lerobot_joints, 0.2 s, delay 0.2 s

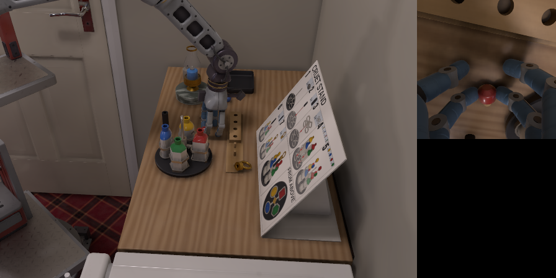R joints -61 77 65 1 46 97, 462 578 18, -7 -10 -99, 81 -59 1, 36, tips 18 -26 146, 18 26 147, -18 17 149, -18 -17 149. Torso joints 595. Base. Camera 1194 -200 827, -54 56 -62, 72 69 0
{"j1.pos": -61.3, "j2.pos": 76.5, "j3.pos": 64.7, "j4.pos": 0.8, "j5.pos": 45.7, "j6.pos": 96.8, "grip.pos": 29, "thumb_x.pos": 18.4, "thumb_y.pos": -26.1, "thumb_z.pos": 146.4, "index_x.pos": 18.4, "index_y.pos": 26.1, "index_z.pos": 146.5, "middle_x.pos": -18.4, "middle_y.pos": 17.2, "middle_z.pos": 149.1, "ring_x.pos": -18.4, "ring_y.pos": -16.8, "ring_z.pos": 148.9, "t1.pos": 594.6, "forward.pos": 0.0, "left.pos": 0.0, "turn_left.pos": 0.0}

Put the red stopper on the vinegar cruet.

{"j1.pos": -61.3, "j2.pos": 76.0, "j3.pos": 65.0, "j4.pos": 0.8, "j5.pos": 45.7, "j6.pos": 96.8, "grip.pos": 29, "thumb_x.pos": 18.4, "thumb_y.pos": -25.5, "thumb_z.pos": 146.7, "index_x.pos": 18.4, "index_y.pos": 26.0, "index_z.pos": 146.6, "middle_x.pos": -18.4, "middle_y.pos": 0.4, "middle_z.pos": 144.7, "ring_x.pos": -18.4, "ring_y.pos": 1.8, "ring_z.pos": 143.7, "t1.pos": 594.5, "forward.pos": 0.0, "left.pos": 0.0, "turn_left.pos": 0.0}
